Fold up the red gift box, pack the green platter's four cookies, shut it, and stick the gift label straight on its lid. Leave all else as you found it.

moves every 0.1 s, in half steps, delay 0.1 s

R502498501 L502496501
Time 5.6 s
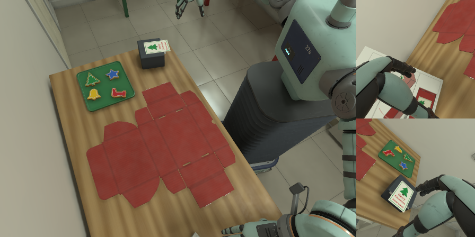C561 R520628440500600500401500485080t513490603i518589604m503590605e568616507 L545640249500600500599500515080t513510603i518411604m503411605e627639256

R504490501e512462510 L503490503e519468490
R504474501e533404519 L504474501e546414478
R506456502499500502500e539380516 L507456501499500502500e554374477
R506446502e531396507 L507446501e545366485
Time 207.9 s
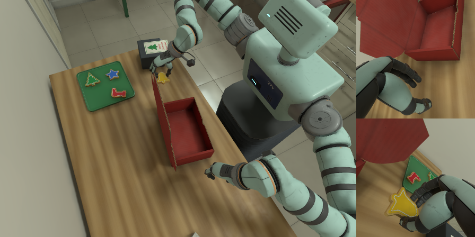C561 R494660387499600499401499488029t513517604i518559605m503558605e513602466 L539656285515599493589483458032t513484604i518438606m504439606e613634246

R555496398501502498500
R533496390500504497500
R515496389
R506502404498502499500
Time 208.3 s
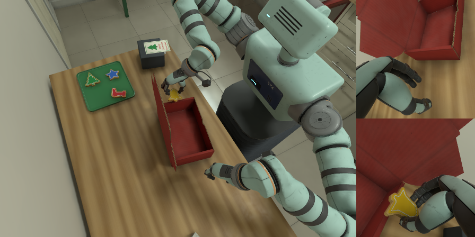C561 R504660365500600501400500491029t513517604i518559605m503558605e507593438 L539656285515599493589483458032t513484604i518438606m504439606e613634246

R503510433
R501512464
hold
hold
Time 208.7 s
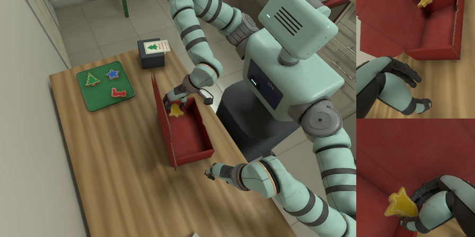C561 R504662351500600501400500492029t513517604i518559605m503558605e507592421 L539656285515599493589483458032t513484604i518438606m504439606e614634246

hold
R502498501
R502508501
R502526501
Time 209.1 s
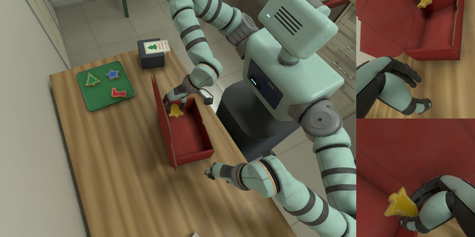C561 R504662351500600500400500492029t513517604i518559605m503558605e506593421 L539656285515599493589483458032t513484604i518438606m504439606e614634246

R500546503
R500562503
R500568503t502511498i499494499
R503562503
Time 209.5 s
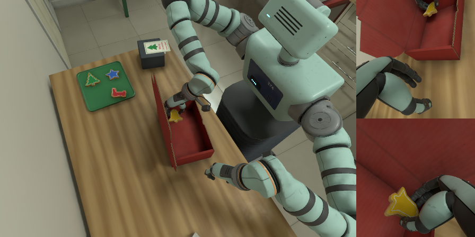C561 R504674351500600500400500492029t513517604i518559605m503558605e504598418 L539656285515599493589483458032t513484604i518438606m504439606e614634246

R503550503
R502534504
R500518503
hold
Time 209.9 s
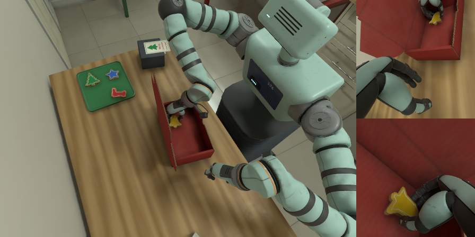C561 R504684351500600500400500492028t514518604i518560605m503558605e501604414 L539656285515599493589483458032t513484604i518438606m504439606e614634246

hold
hold
hold
Rt500510498
R500496503
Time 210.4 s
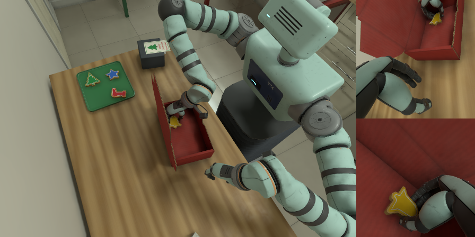C561 R504684351500600500400500492029t514518604i517560605m503558605e501605414 L539656285515599493589483458032t513484604i518438606m504439606e614634246

hold
hold
Rt500507499i500494499m500498500
Rt500503500i500498500m500499500
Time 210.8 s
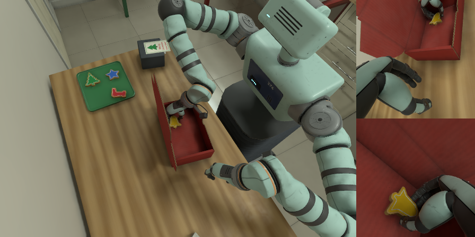C561 R504684351500600500400500492029t514518604i517560605m503558605e501605414 L539656285515599493589483458032t513484604i518438606m504439606e614634246

R500496503t500499500i500501500m500501500
Rt500499500i500501500
Rt500498500i500502500m500502500
Rt500498500i500503500m500503500
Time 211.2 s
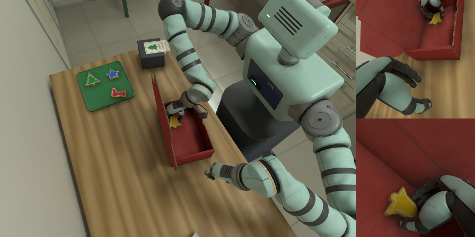C561 R504684351500600500400500492032t513516604i518562605m503559605e501605414 L539656285515599493589483458032t513484604i518438606m504439606e614634246

Rt500495500i500506500m500508500
Rt500489500i500511500m500513500
Rt500491500
hold
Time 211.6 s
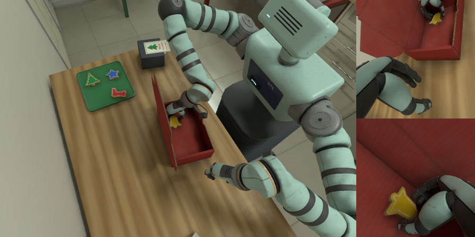C561 R504684351500600500400500492048t513509605i518570605m503569605e501605414 L539656285515599493589483458032t513484604i518438606m504439606e614634246

Rt499498500
hold
hold
R503492503
R503486503
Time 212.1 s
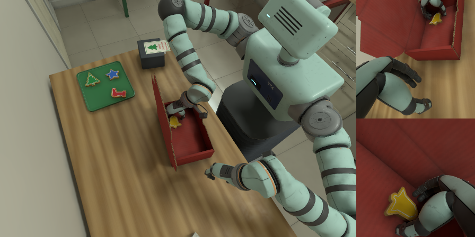C561 R504684352500600500400500492055t513505605i518573605m503573605e501605414 L539656285515599493589483458032t513484604i518438606m504439606e614634246

R500470503
R500452503
R502424501
R502404507
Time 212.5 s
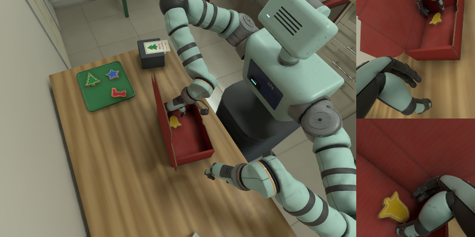C561 R504676352500600500400500492055t513505605i518573605m503573605e502601416 L539656285515599493589483458032t513484604i518438606m504439606e614634246

R499410536500506500500
R496428569500512500500
R489462599500516500500
R480490617502520501500
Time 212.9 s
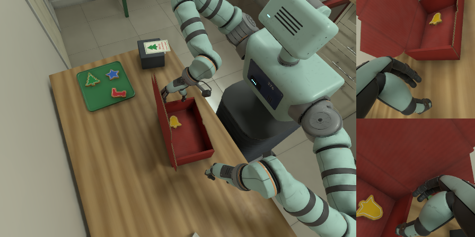C561 R503660359500600500400500496055t512505605i518573605m503573605e507590428 L539656285515599493589483458032t513484604i518438606m504439606e614634246

R458504615503520500500
R436506605501518498500
R414508587502514501500
R399510570502512501500
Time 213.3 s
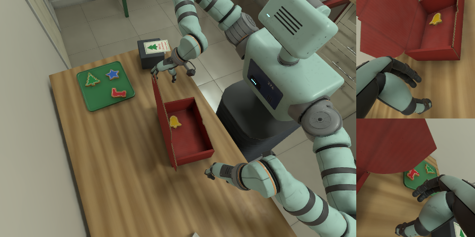C561 R492660384500600499401500511055t512505605i518573605m503573605e510594452 L539656285515599493589483458032t513484604i518438606m504439606e614635246

R390510560502510501500
R387508557502510501500
R387508557502510501500
R388508556500510503500
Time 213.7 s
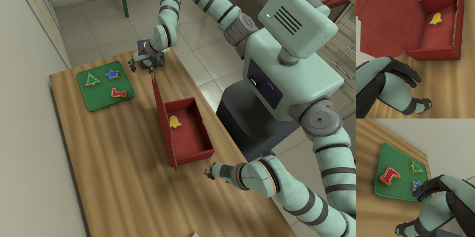C561 R468662397501600500402501518055t512505605i518573605m503573605e511603464 L539656285515599493589483458032t513484604i518438606m504439606e614634246

R388508556500508503500
R389512554500508503500
R401524549500508503500
R419538540500506503500
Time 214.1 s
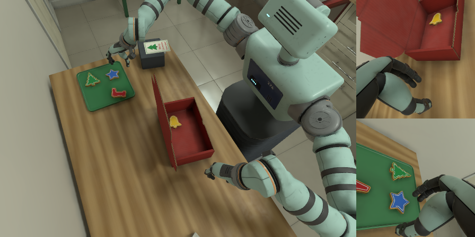C561 R444665408501600499403501524055t512505605i518573605m503573605e510608465 L539656285515599493589483458032t513484604i518438606m504439606e614634246

R450546527502504504500
R480548512
R496530505
R500508503
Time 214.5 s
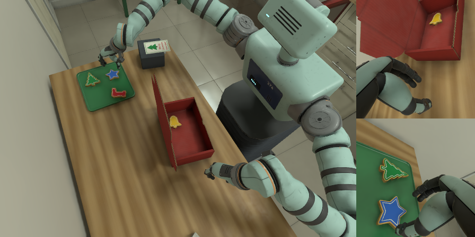C561 R434673413500600500404500526055t512505605i518573605m503573605e506613462 L539656285515599493589483458032t513484604i518438606m504439606e614634246

R502500501500500500500
hold
hold
hold
hold
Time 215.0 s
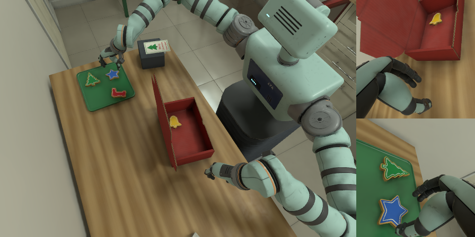C561 R434675413500600500404500527055t512505605i518573605m503573605e506614462 L539656285515599493589483458032t513484604i518438606m504439606e614634246

R503496500
hold
R503496500
R503496500
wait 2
R502510501
R502522501
R502526501
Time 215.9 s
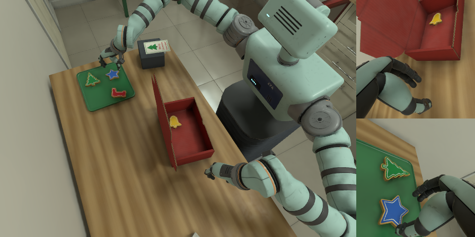C561 R434676413500600500404500526055t512505605i518573605m503573605e506614462 L539656285515599493589483458032t513484604i518438606m504439606e614634246

R502524501
R502522501
R504518501
R504508501
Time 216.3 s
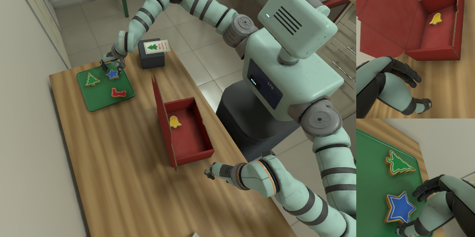C561 R434682413500600500404500527055t512505605i518573605m503573605e505616461 L539656285515599493589483458032t513484604i518438606m504439606e614634246

R502500501
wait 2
Rt500503500i500497500m500497500
Rt500505500i500495500m500495500
Rt500505500i500495500
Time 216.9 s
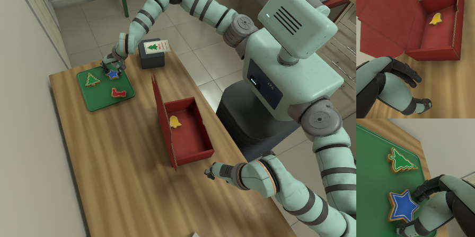C561 R434684413500600500404500526053t513506605i518572605m503572605e504617461 L539656285515599493589483458032t513484604i518438606m504439606e614634246

Rt500504500i500495500m500495500
Rt500504500i500495500m500495500
Rt500504500i500495500m500495500
Rt500504500i500495500m500495500
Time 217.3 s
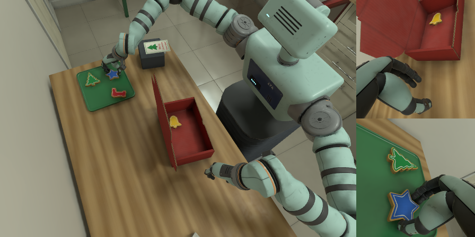C561 R434684413500600500404500526043t513511605i518567605m503567605e504617461 L539656285515599493589483458032t513484604i518438606m504439606e614634246

Rt500504500i500495500m500495500
Rt500499500i500495500m501500500
Rt500501500i500499500m500499500
Rt500506499i500498499m500498499
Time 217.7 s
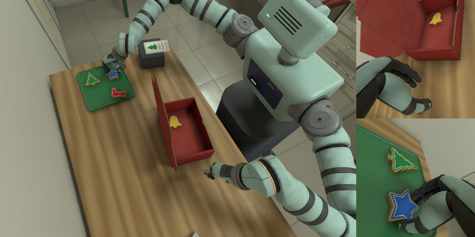C561 R434684413500600500404500527038t513512605i518561605m503563605e504617461 L539656285515599493589483458032t513484604i518438606m504439606e614634246

Rt501511498i500496499m500497499
Rt501513498i500494499m500496499
Rt501511498
Ri500493499m500495499
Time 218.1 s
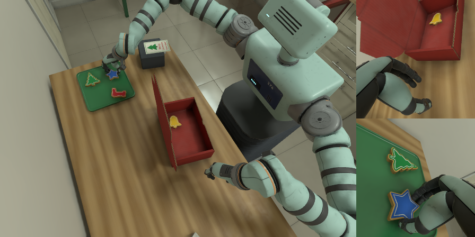C561 R434684413500600500404500527035t513514604i518561605m503563605e504617461 L539656285515599493589483458032t513484604i518438606m504439606e614634246

hold
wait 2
R503494500
R503474500
R503452500e504480495
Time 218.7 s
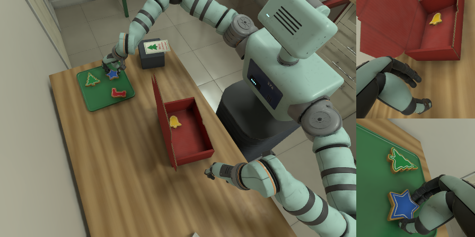C561 R434683413500600500404500526035t513514604i518561605m503563605e504617461 L539656285515599493589483458032t513484604i518438606m504439606e614634246

R510436498500498500500
R522428492500496500500
R548436479500488500500
R573450467500482500500
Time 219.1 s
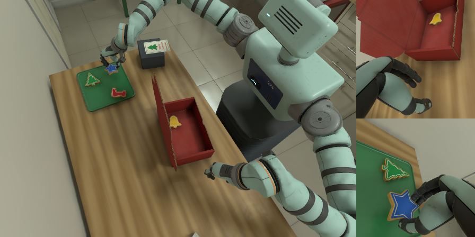C561 R436671412500600500403500525035t513514604i518561605m503563605e507612463 L539656285515599493589483458032t513484604i518438606m504439606e614634246

R594466457500476500500
R606480452500472500500
R610488450500472497500
R611488449500472497500t500511499
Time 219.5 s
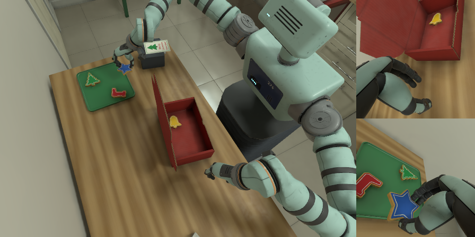C561 R455664403499600500400499508035t513514604i518561605m503563605e512608468 L539656285515599493589483458032t513484604i518438606m504439606e614634246

R611488449500472497500
R611486449500472497500e502480488
R610486447500470497500
R607488445500470500500
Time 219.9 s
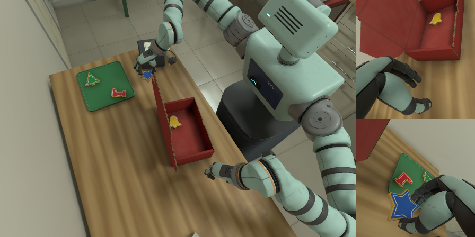C561 R479662392499600500401499487035t513514604i518561605m503563605e514605469 L539656285515599493589483458032t513484604i518438606m504439606e614634246

R600490434498470499500
R590490418500466497500
R574494406500464497500
R560496394500464497500
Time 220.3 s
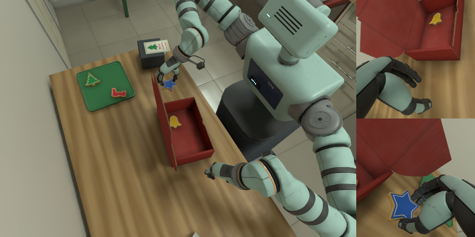C561 R500659378499600500407499464035t513514605i518561605m503563605e510600459 L539656285515599493589483458032t513484604i518438606m504439606e613634246

R548498390498466499500
R544498386498466499500e479492393
R541498386498464499500
R539498385498464499500
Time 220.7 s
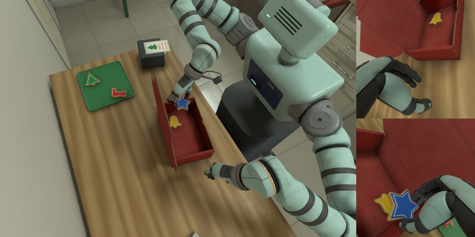C561 R509659357499600501417500444035t513514605i518561605m503563605e505596436 L539656285515599493589483458032t513484604i518438606m504439606e613634246

R537498388497466497500
R536498395496468499500
R527508422497474500500
R518514450497484500500
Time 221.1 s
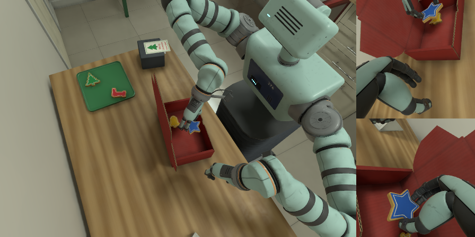C561 R517659333500600501434501425035t513514605i518561605m503563605e504599415 L539656285515599493589483458032t513484604i518438606m504439606e614634246

R510510475497492500500
hold
hold
R502496504498500499500
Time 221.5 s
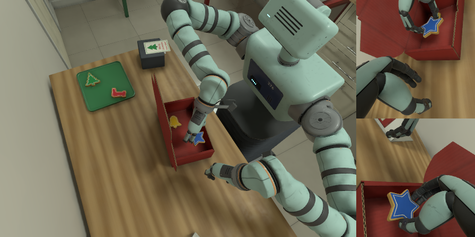C561 R521662323499600501442500419035t513514605i518561605m503563605e504602408 L539656285515599493589483458032t513484604i518438606m504439606e614634246

R500500503
R502518501
R502538501
R500554503
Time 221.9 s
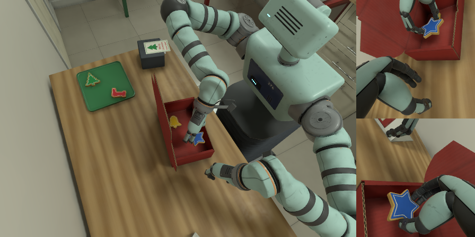C561 R521663323500600500442500419035t513514605i518561605m503563605e503603408 L539656285515599493589483458032t513484604i518438606m504439606e614634246

R502566504
R503566503
R500558503
R500540503
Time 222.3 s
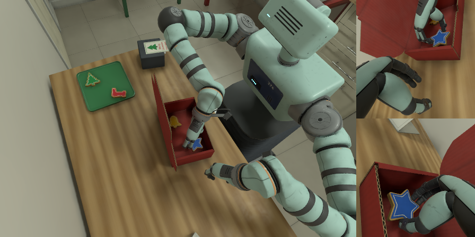C561 R521677323500600500442500418035t513514605i518561605m503563605e501612405 L539656285515599493589483458032t513484604i518438606m504439606e614634246

R502524504
R502512504
R502502501
hold
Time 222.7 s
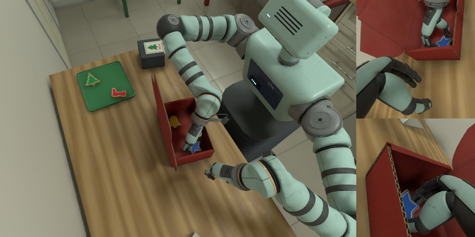C561 R521684323500600500442500419035t513514605i518561605m503563605e500616404 L539656285515599493589483458032t513484604i518438606m504439606e614634246

hold
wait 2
R499496504
hold
hold
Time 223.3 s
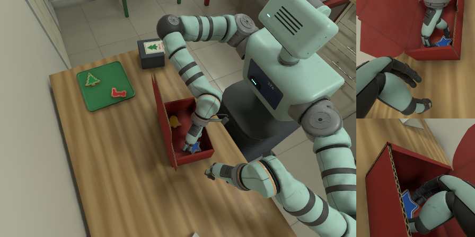C561 R521684323500600500442500419035t513514605i518561605m503563605e500616404 L539656285515599493589483458032t513484604i518438606m504439606e614634246

hold
Rt500506499i500497499m500498499
Rt500499500i500499500m500499500
R502496504i500501500m500501500
Rt500499500i500502500m500502500
Rt500499500i500503500m500503500
Rt500498500i500503500m500503500
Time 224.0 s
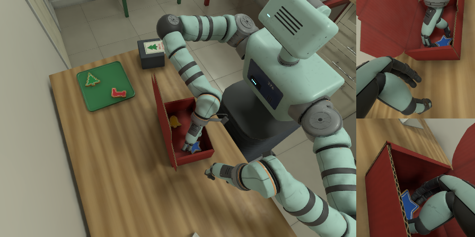C561 R521684323500600500442500419038t513512605i518562605m503564605e499616405 L539656285515599493589483458032t513484604i518438606m504439606e614634246

Rt500492500i500510500m500508500
Rt500488500i500514500m500513500
Rt500486500i500516500m500515500
hold
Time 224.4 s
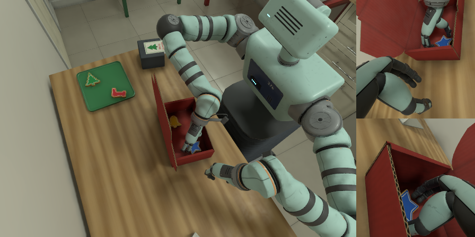C561 R521684323500600500442500419048t513508605i518569605m503570605e499616405 L539656285515599493589483458032t513484604i518438606m504439606e614634246

hold
hold
R502494501
R502490501
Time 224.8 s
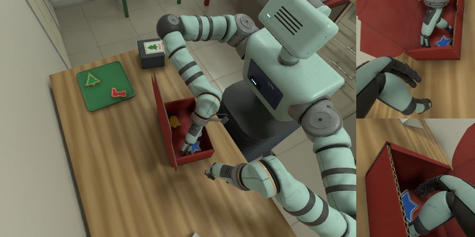C561 R521684323500600500442500419074t513496605i518582605m503582605e499616405 L539656285515599493589483458032t513484604i518438606m504439606e614634246

R500480503
R502464504
R502440504
R502412501
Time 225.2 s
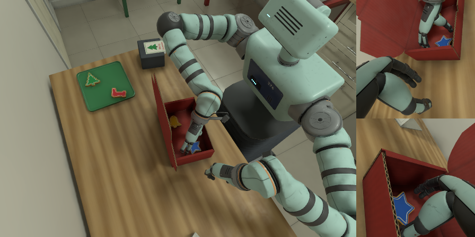C561 R520680323500600500442500419074t513496605i518582605m503582605e500614405 L539656285515599493589483458032t513484604i518438606m504439606e614634246

R496404517500502500500
R491414546500506500500
R481440577500512500500
R471472603500518500500
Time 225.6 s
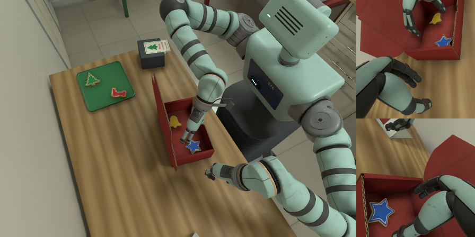C561 R519662327500600500440500420074t513496605i518582605m503582605e502602413 L539656285515599493589483458032t513484604i518438606m504439606e614634246

R467494617500522500500
R467500623501522498500
R467502623503522500500
R467502620503522500500
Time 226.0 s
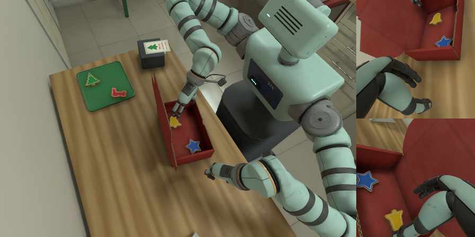C561 R513658348500600499431499428074t513496605i518582605m503582605e503599437 L539656285515599493589483458032t513484604i518438606m504439606e614634246

R460502617503522500500
R449504613503524500500
R434506604503526500500
R417506590502528501500
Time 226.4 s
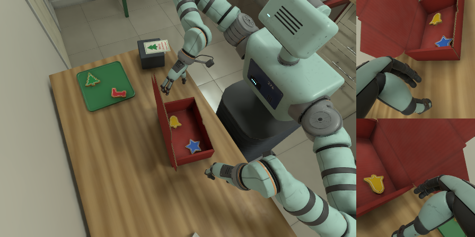C561 R503659376500600499418500442074t513496605i518582605m503582605e511604463 L539656285515599493589483458032t513484604i518438606m504439606e614634246

R404506574502530501500
R394506558502530501500
R385508543502526501500e496506499
R381508532502524501500
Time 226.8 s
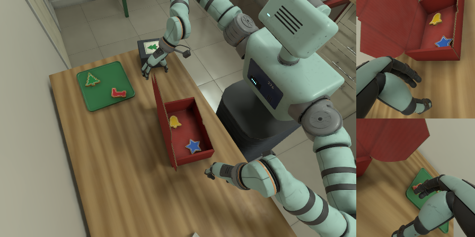C561 R483660392500600499408500461074t513496605i518582605m503582605e517609475 L539656285515599493589483458032t513484604i518438606m504439606e614634246

R380506524502522501500
R378506517502518501500
R379506513500516503500
R379506510500518503500
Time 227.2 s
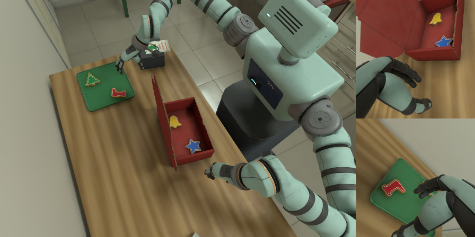C561 R456662397501600500403501475074t513496605i518582605m503582605e512610470 L539656285515599493589483458032t513484604i518438606m504439606e614634246

R379506510500518503500
R377506509500518503500e455518425
R387516509500516503500e457522419
R403530509502514504500
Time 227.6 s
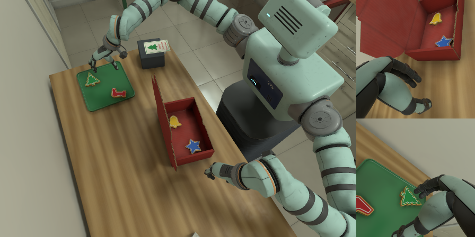C561 R429664399502600499401501488074t513496605i518582605m503582605e503613457 L539656285515599493589483458032t513484604i518438606m504439606e614634246

R431542506502510504500
R465548502
R487540503
R500520503
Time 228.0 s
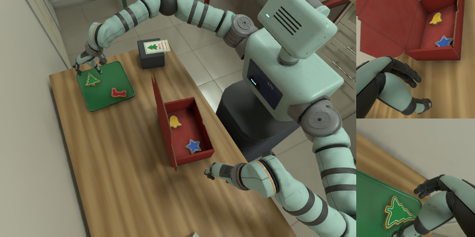C561 R414672400501600500400501495074t513496605i518582605m503582605e498620445 L539656285515599493589483458032t513484604i518438606m504439606e614634246

R503504503
hold
hold
hold
hold
